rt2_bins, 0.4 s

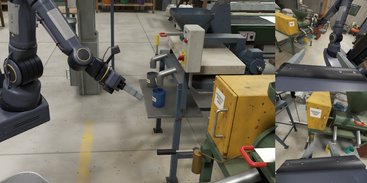R 234 -612 1008, 56 -61 -56, -59 -77 24, 49. L 356 45 1124, -43 -85 -31, -90 40 15, 110. Camera -458 -1179 1427, 70 58 -42, 64 -77 2

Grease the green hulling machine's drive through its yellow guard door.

0 176 77 106 147 145 108 141 128 128 128 128 128 128 0
